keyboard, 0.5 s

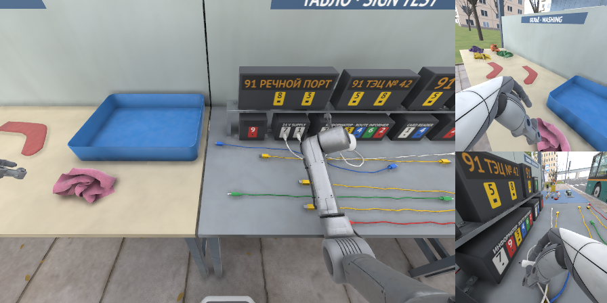R 445 547 582, -1 77 64, 100 0 1, 0, tips 18 38 122, 20 61 123, 7 49 68, -11 47 60. L -558 392 317, 27 77 58, 91 0 -42, 15, tips 16 -29 122, 18 -73 124, 7 -47 80, -11 -43 72. Base. Head 0 46. Camera 1435, 0 72 69, 100 0 0

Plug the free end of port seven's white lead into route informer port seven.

R> d2 f28 w40 e2 x1 thumb -1 -9 5 index -2 8 6 ring 0 0 -1 L> x1
